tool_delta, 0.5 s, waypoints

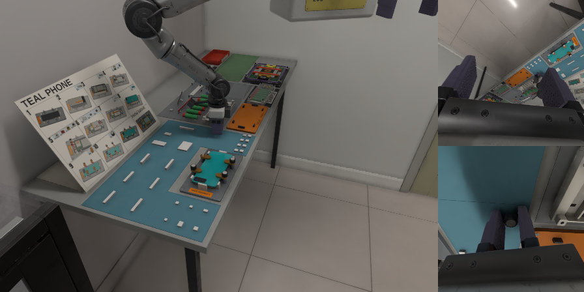R -6 596 990, 0 100 0, 9 0 100, 23. L 383 122 674, 0 100 0, -97 0 -24, 94. Base. Camera 1413, 0 56 83, 100 0 0

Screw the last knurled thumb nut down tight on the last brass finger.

R500499492500500500488 L500500501
